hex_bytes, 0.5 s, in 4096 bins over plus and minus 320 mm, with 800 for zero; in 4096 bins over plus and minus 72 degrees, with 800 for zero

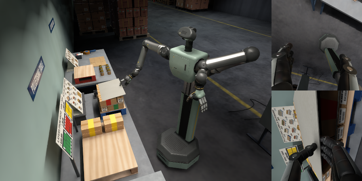R -214 1079 1761, -77 59 -24, 56 81 16, 0, tips 0 -7 143, 23 7 147, 0 8 147, -23 8 147. L 425 813 1020, 0 100 0, -58 0 82, 126, tips 0 76 145, 23 -74 147, 0 -74 147, -23 -74 147. Base. Camera 1364, -2 55 84, 100 3 0

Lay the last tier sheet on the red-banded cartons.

80087B8497F48017FDFFF80077A84780086882A80086182A80086982D800800800800800800000800800800800800800800800800800800800800800800
